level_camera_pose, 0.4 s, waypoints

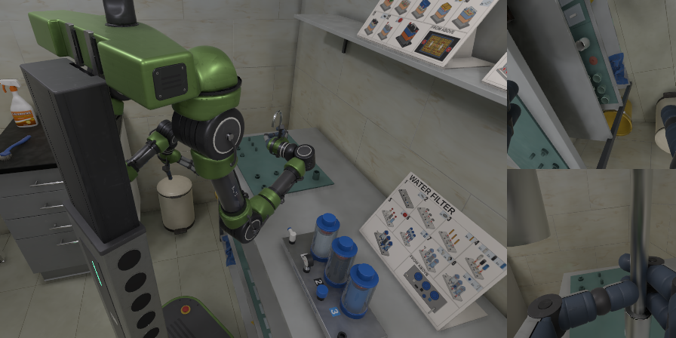R 91 590 1150, -21 4 98, 98 2 21, 0, tips 0 25 120, 12 33 147, -12 34 147. L -272 779 1100, 41 90 17, -91 37 19, 126, tips 0 75 145, 12 -74 147, -12 -74 147. Base. Camera 883, 2 56 83, 100 -4 0
R523647537479504598598502521000t500500500i500500500m500500500 L432695525541590517409537519126t500500500i500500500m500500500 B500500500

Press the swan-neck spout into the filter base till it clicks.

R523647537479504598598502520000t500510488i500483497m500481497 B447432363
